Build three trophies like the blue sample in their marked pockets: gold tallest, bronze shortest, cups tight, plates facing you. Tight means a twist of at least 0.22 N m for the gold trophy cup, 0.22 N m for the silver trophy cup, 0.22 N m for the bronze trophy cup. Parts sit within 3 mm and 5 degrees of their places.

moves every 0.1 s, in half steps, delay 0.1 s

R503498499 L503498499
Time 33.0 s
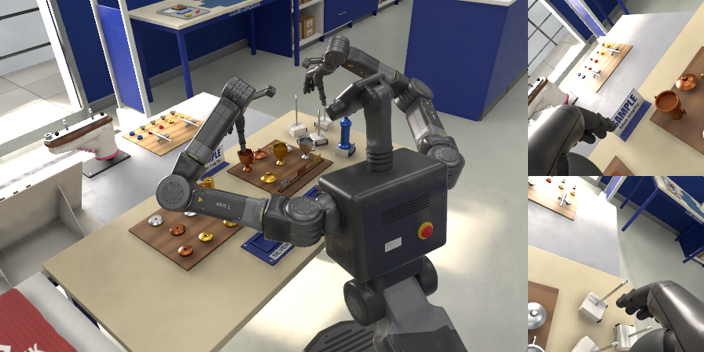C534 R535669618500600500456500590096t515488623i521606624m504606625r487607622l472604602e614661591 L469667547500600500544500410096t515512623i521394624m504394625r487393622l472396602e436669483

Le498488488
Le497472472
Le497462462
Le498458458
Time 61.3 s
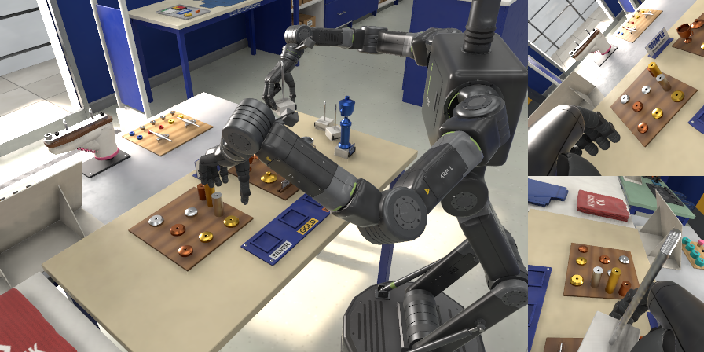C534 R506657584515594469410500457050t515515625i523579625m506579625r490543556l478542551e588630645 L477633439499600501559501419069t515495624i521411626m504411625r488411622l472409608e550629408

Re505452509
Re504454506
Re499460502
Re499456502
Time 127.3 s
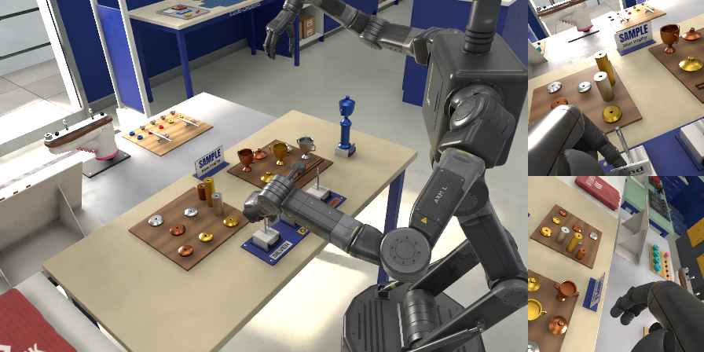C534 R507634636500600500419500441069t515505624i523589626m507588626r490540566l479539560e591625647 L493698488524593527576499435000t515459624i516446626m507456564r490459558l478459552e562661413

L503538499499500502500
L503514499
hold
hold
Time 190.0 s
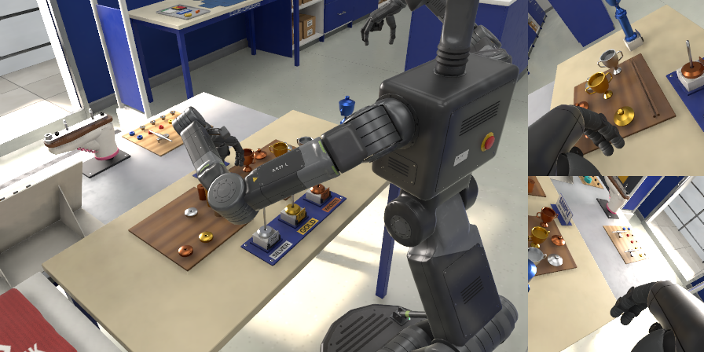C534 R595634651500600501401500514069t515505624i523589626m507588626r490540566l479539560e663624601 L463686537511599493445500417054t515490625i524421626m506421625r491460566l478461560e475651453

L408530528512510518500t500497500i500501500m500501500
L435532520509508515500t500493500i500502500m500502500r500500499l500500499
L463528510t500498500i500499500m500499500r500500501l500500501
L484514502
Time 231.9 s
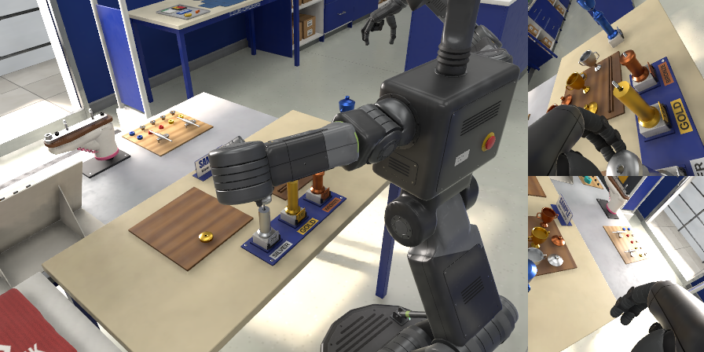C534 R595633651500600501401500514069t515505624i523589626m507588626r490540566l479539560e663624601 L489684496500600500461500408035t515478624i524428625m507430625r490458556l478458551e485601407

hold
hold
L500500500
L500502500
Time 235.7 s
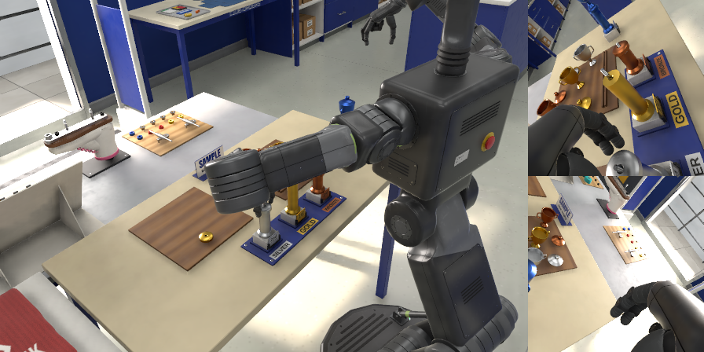C534 R595634651500600501401500514069t515505624i523589626m507588626r490540566l479539560e663624601 L489692496500600500461500408050t515486625i524421625m507421626r490460564l478460556e483606408

L490490502t500502500i500498500m500498500l501500502
L473484502i500498500r500500501
L443498506
L414524509
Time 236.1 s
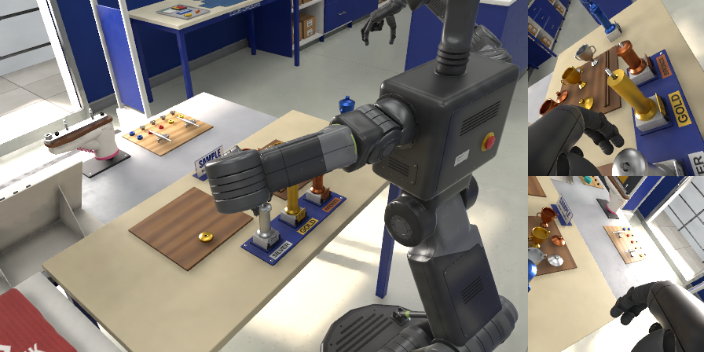C534 R595634651500600501401500514069t515505624i523589626m507588626r490540566l479539560e663624601 L487690497500600500461500408053t515487625i524420625m507419626r490460566l479461559e483606407

L395542512
L389546511
L388546513
L392546513501500503500
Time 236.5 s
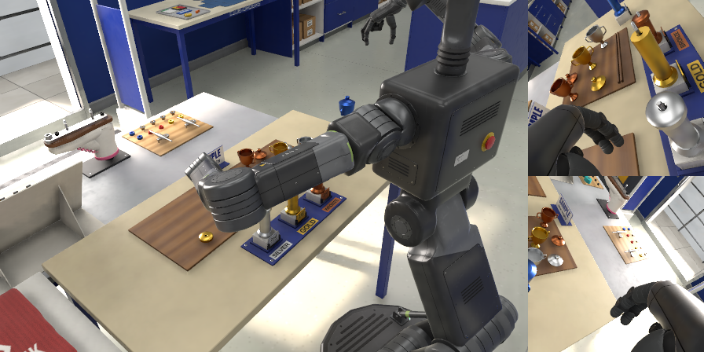C534 R595633651500600501401500514069t515505624i523589626m507588626r490540566l479539560e663624601 L466697499501600500461500408054t515487625i524419625m507419626r490460566l479461559e480620411

L407550510
L430552507
L456554505
L480552502
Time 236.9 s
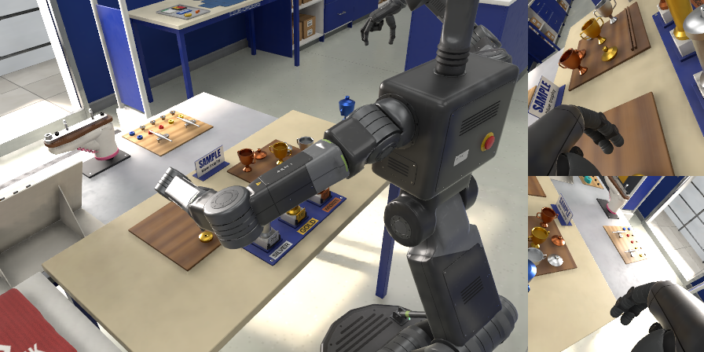C534 R595634651500600501401500514069t515505624i523589626m507588626r490540566l479539560e663624601 L447708501501600501461501408054t515487625i524419625m507419626r490460566l479461559e478638421

L494536499
L501514498
hold
hold
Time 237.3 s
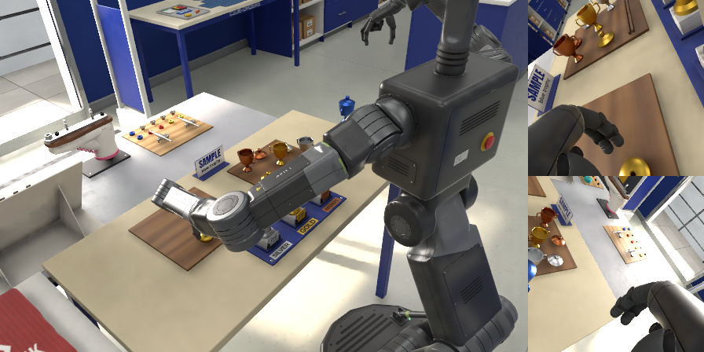C534 R595634651500600500401500514069t515505624i523589626m507588626r490540566l479539560e663624601 L444715502500600501461500408054t515487625i524419625m507419626r490460566l479461559e479643425

L501512498t500499500i500501500m500501500
L501528498t500497500i500502500m500502500
L503532499t500492499i500504500m500504499r500500498l500500498
L503524499t500496500i500504500m500505500r500501500l500501500
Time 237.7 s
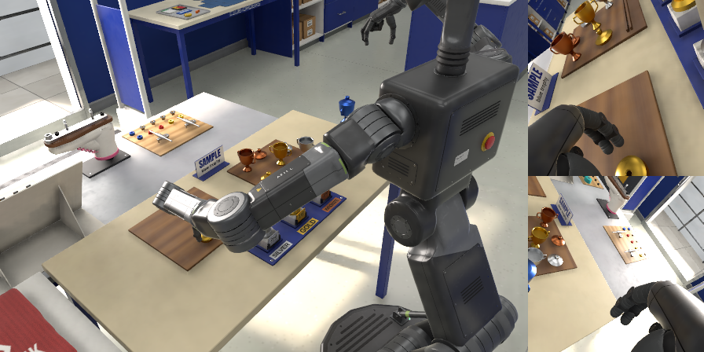C534 R595634651500600501401500514069t515505624i523589626m507588626r490540566l479539560e663624601 L444718502500600500461500408052t515487625i524420625m507419626r490460566l479461559e479645425

L500514500t500496500i500505500m500505500r500500501l500500501
L500506500t500497500i500505500m500505500r500500501
Lt500496500i500505500m500505500
Lt500496500i500505500m500505500
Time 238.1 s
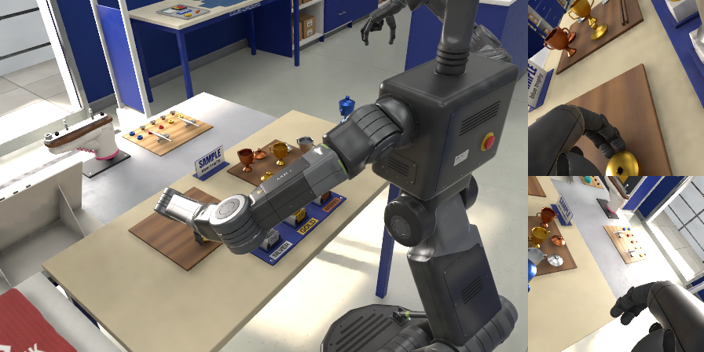C534 R595634651500600500401500514069t515505624i523589626m507588626r490540566l479539560e663624601 L444722502500600500461500408041t515481624i524426625m507425625r490460566l479461560e479647427

Lt500496500i500505500m500505500
Lt500498500i500501500m500501500
Lt500493499i499502499m500502499r500500499l500500499
Lt501489498i499504499m499503499r500500497l501500497
hold
Lt501489498i500506499m500505499r500500497l501500497
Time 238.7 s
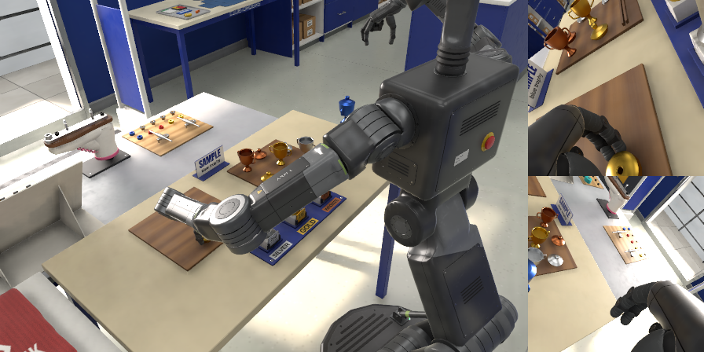C534 R595634651500600500401500514069t515505624i523589626m507588626r490540566l479539560e663624601 L444722502499600500461500408036t515479625i524429625m506429625r490460565l479461559e479647427

L504496500r500500497l501500497
L514476502500502500500
L527452507500504500500i499506499r500500497l500500498
L556434515500506500500r500500497l500500498
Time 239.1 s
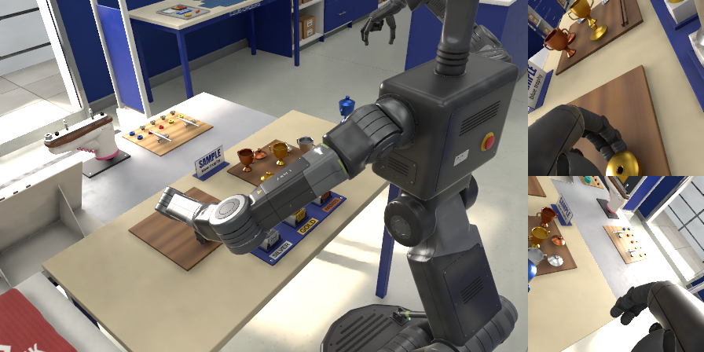C534 R595634651500600500401500514069t515505624i523589626m507588626r490540566l479539560e663624601 L445721502500600500461500408035t515479624i524429625m507429625r490460561l479461555e479646426

L586426524500510500500
L601422528500512500500r500499497l500499498e497448471
L605422530500512500500e496450479
L603424529501510498500
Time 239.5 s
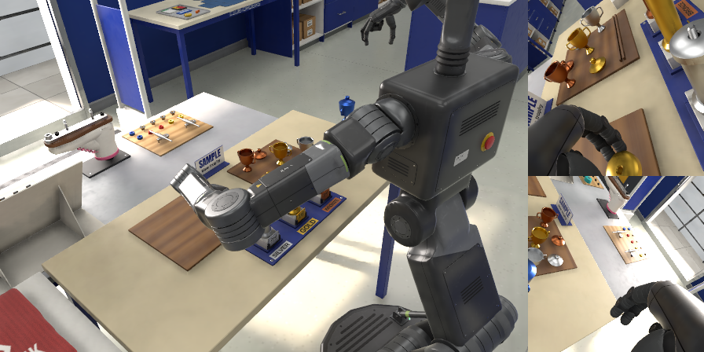C534 R595633651500600500401500514069t515505624i523589626m507588626r490540566l479539560e663624601 L460706506499600500455500411035t515479624i524429625m507429625r490460558l479460553e479637420

L603424529501512498500
L602422531503512499500r499499499l500499499
L601422528501512498500
L603422529501512498500
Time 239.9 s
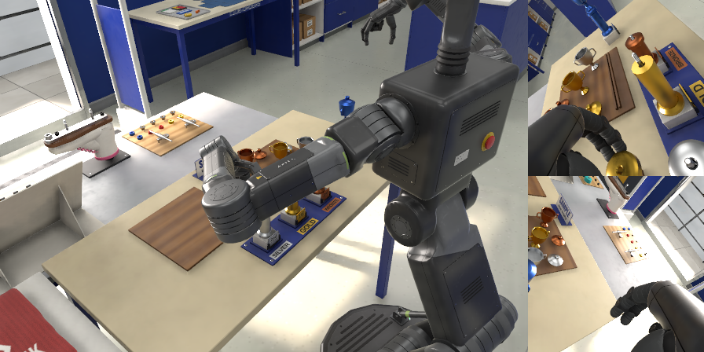C534 R595634651500600500401500514069t515505624i523589626m507588626r490540566l479539560e663624601 L482691513499600501448500415035t515479624i524429625m507429625r490459557l479459552e478630418

L601426528501512498500r500498499
L597436528501512498500
L585454525500510500500
L558494516500506500500
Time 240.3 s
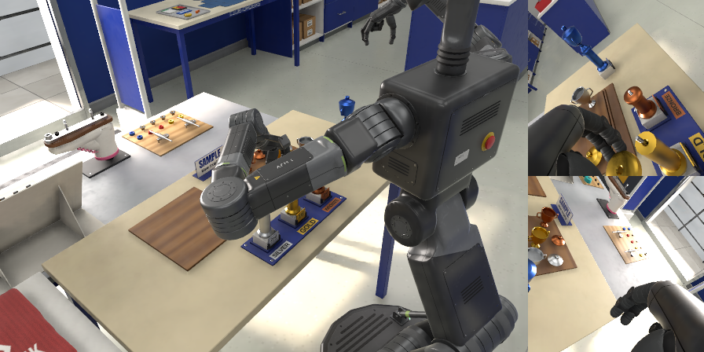C534 R595634651500600501401500514069t515505624i523589626m507588626r490540566l479539560e663624601 L502676518499600501441501419035t515479624i524429625m507429625r490457556l478459551e476634424

L530528506
L511530500
hold
hold
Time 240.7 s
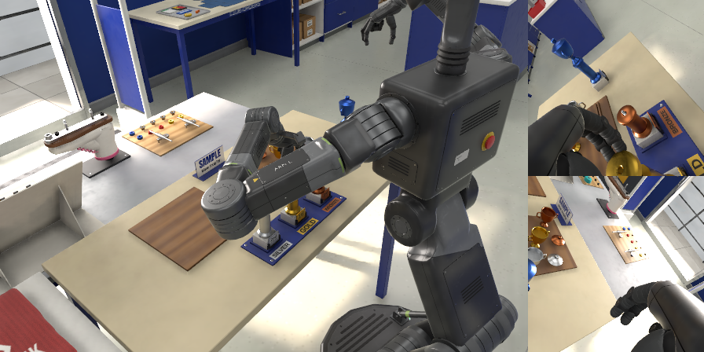C534 R595634651500600500401500514069t515505624i523589626m507588626r490540566l479539560e663624601 L511678521499600501439500421035t515479624i524429625m507429625r490457556l478459551e475639429

hold
hold
L499500497
L497502497503500499500
L497506497
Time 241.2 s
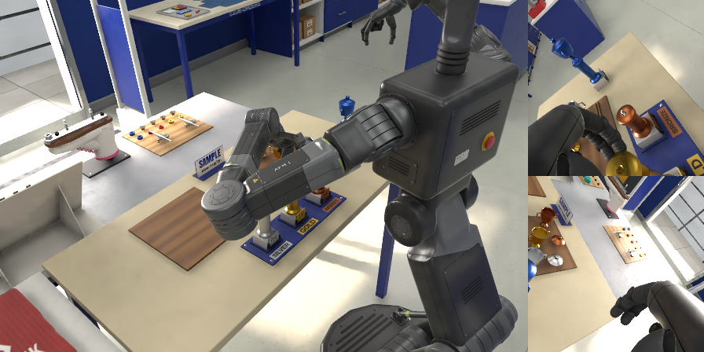C534 R595634651500600500401500514069t515505624i523589626m507588626r490540566l479539560e663624601 L510678521500600501439501421035t515479624i524429625m507429625r490457556l478459551e475639428

L499508497
L501510498
L500510500
L500512500
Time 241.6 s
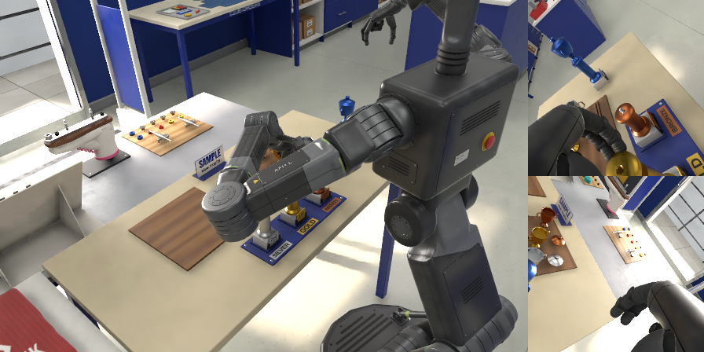C534 R595634651500600500401500514069t515505624i523589626m507588626r490540566l479539560e663624601 L510680521500600502439502421035t515479624i524429625m507429625r490457556l478459551e476639427

L501512498
L501510498
L501510498
L501510498
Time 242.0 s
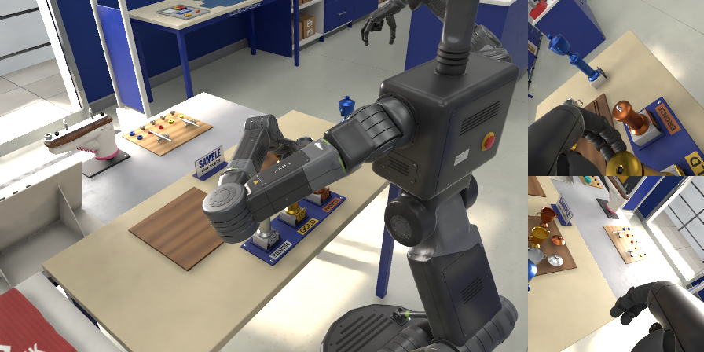C534 R595634651500600500401500514069t515505624i523589626m507588626r490540566l479539560e663624601 L510683521500600502439502421035t515479624i524429625m507429625r490457556l478459551e476640427

L501510498
L501510498
L501510498
L501506498
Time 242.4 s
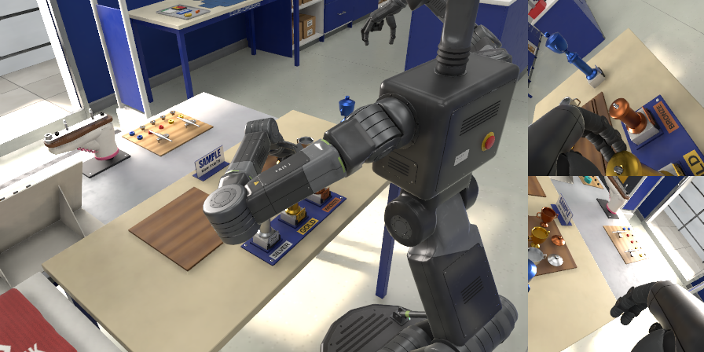C534 R595634651500600500401500514069t515505624i523589626m507588626r490540566l479539560e663624601 L510685521500600502439502421035t515479624i524429625m507429625r490457556l478459551e477641427

L501498498
hold
hold
hold
hold
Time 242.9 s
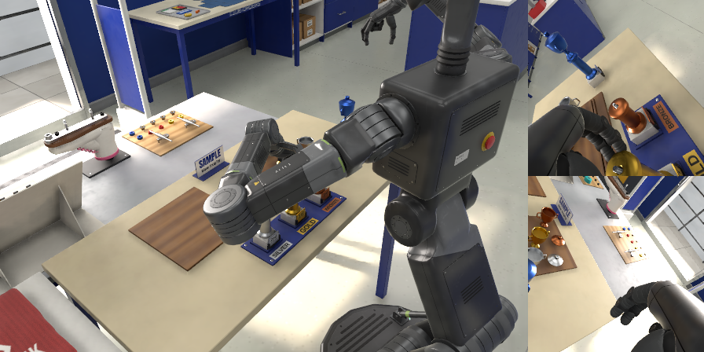C534 R595634651500600500401500514069t515505624i523589626m507588626r490540566l479539560e663624601 L510685521500600502439502421035t515479624i524429625m507429625r490457556l478459551e477641427

hold
Li499505499m500505498
Lt500495499i500503499m500502499
Lt500501500i500499500m500499500
hold
Lt500501500i500498500m500498500
Lt500502500i500498500m500498500
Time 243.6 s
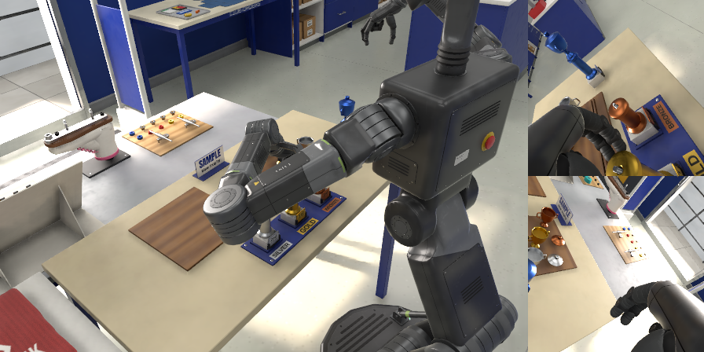C534 R595634651500600500401500514069t515505624i523589626m507588626r490540566l479539560e663624601 L510686521500600502439502421038t515480624i524427625m507428625r490457556l478459551e477641427

Lt500503500i500497500m500497500
Lt500506500i500494500m500493500r500501502l501502502
Lt500504500r500502506l500502505
Lr500501505l501502505
Lr500501503l500501503
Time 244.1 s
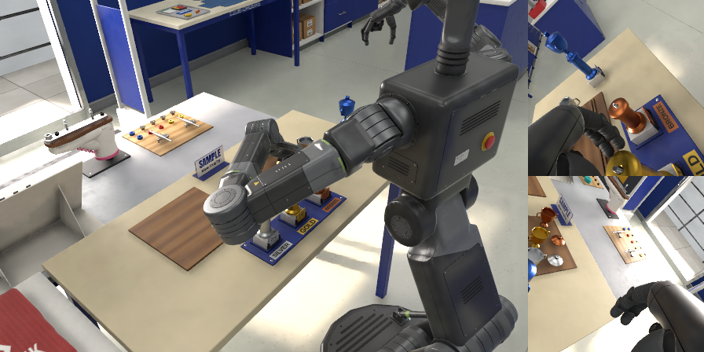C534 R595634651500600500401500514069t515505624i523589626m507588626r490540566l479539560e663624601 L510686521500600502439502421049t515485624i524422625m507422625r490458558l479460553e477641427

L499496497r500502504l500500502
L499494497l500500502
L495486507t500506500i500494500m500495500
L489478521500498500500t500510500i500490500m500490500r500500502l501500502
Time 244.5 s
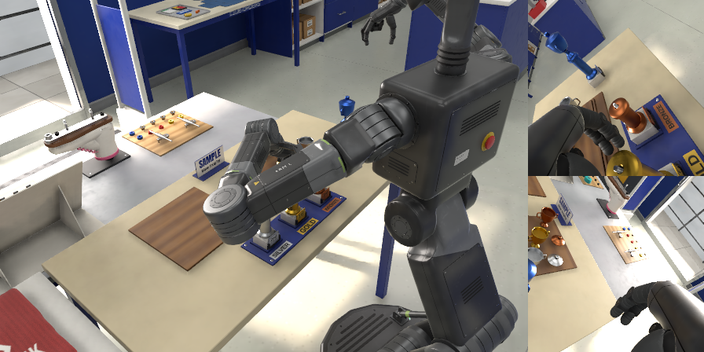C534 R595634651500600500401500514069t515505624i523589626m507588626r490540566l479539560e663624601 L510685521500600502439502421050t515486624i524421625m507420625r490461564l478461557e477640427

L476484546498496499500
L460502574498492499500r500499501
L448518595500490500500r500499501l500500501
L444522600500490500500
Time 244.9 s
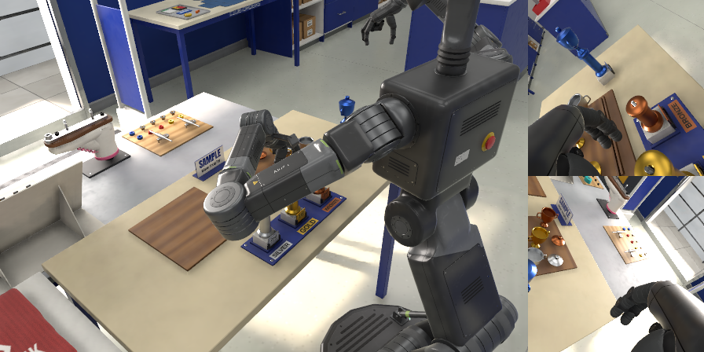C534 R595633651500600501401500514069t515505624i523589626m507588626r490540566l479539560e663624601 L505683530500600501441501419069t514495624i524411625m507411625r490460566l479461559e475645436

L443522602500490500500
L444522600499490502500
L444520600501490503500
L442520599501490503500
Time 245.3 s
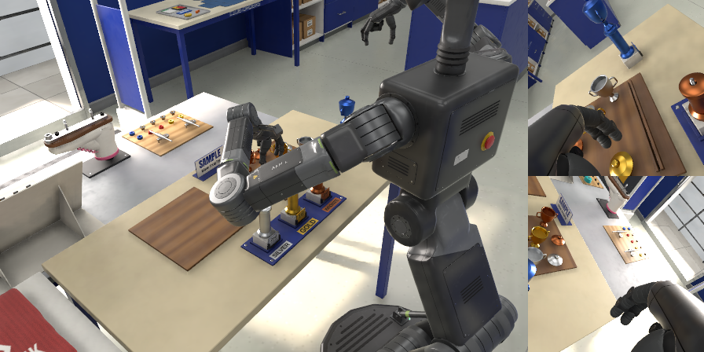C534 R595634652500600500401500514069t515505624i523589626m507588626r490540566l479539560e663624601 L494688551501600500447501415070t515496624i524411625m507410625r490460566l479461560e476653456

L442522599502490501500
L442522601502488501500
L443522602501488503500
L445520598501490503500
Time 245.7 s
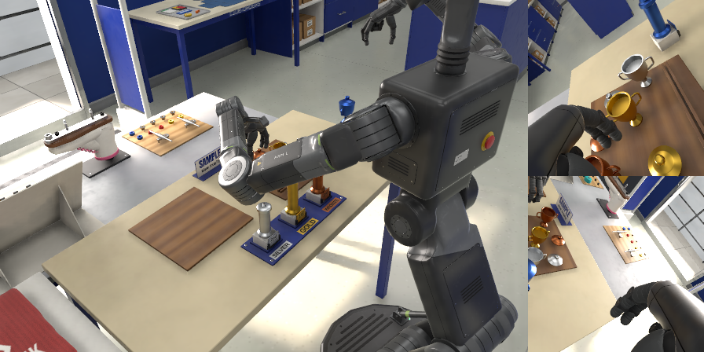C534 R595634651500600501401500514069t515505624i523589626m507588626r490540566l479539560e663624601 L482693573501600500453501412070t515496624i524411625m507410625r490460566l479461560e480654477

L453524580501492503500
L466528553501494503500
L482524527501496503500
L491510507
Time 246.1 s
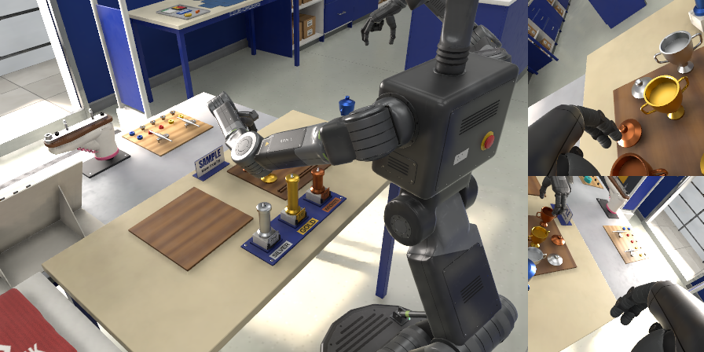C534 R595634652500600500401500514069t515505624i523589626m507588626r490540566l479539560e663624601 L473698590501600499458500409070t515496624i524411625m507410625r490460566l479461560e487649497

hold
hold
hold
L501500498
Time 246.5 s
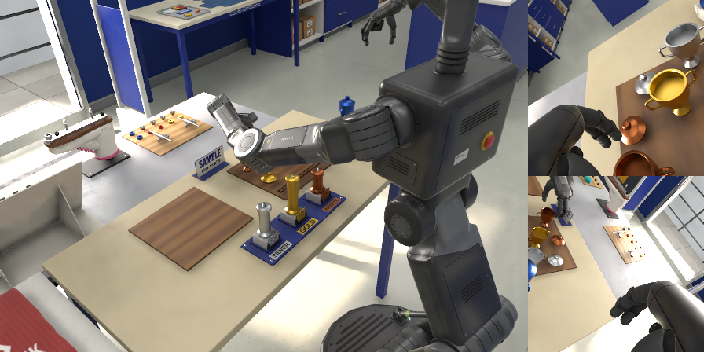C534 R595634651500600500401500514069t515505624i523589626m507588626r490540566l479539560e663624601 L472700591500600500459500409070t515496624i524411625m507410625r490460566l479461560e488649499

L501504498t500496500i500504500m500503500
L502518496i499502500m500502500
L502532494t501489500i499505500m500505499r500500498l500500498
L502538494t500498500i500501500m500501500r500500499l501500500
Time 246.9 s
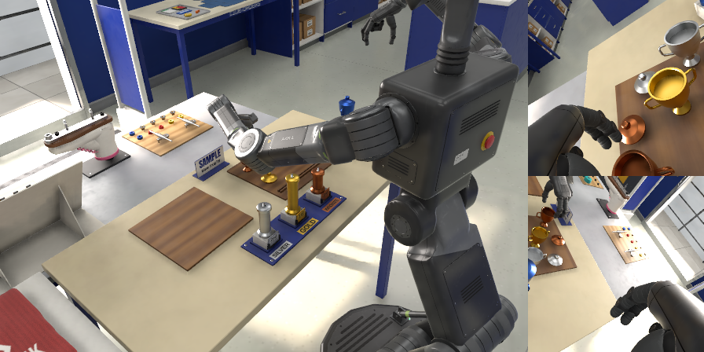C534 R595634652500600500401500514069t515505624i523589626m507588626r490540566l479539560e663624601 L472702591500600500459500409065t515493624i524413625m507412625r490460566l479461560e488649499

L502530496t500493500i500505500m500504500r500500498l500500499
L501516498t500499500i500503500r500500501l500500501
L499508497t500493500i500508500m500508500
Lt500490500i500511500m500512500
